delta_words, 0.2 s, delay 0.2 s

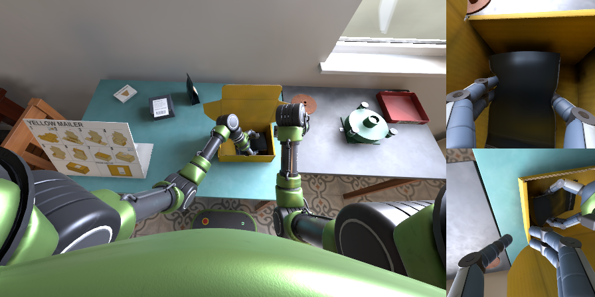R 266 676 391, -7 96 29, -99 -9 5, 26, tips 0 -22 145, 12 21 146, -12 21 147. L 161 812 411, 59 75 28, 15 24 -96, 67, tips 0 43 146, 12 -41 147, -12 -42 147. Base. Camera 1622, 0 90 43, 100 0 0

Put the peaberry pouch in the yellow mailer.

R right 0 close 1t500500500i500501500m500500500 L down 2 tipaway 0 open 29t500519501i500482501m500482501
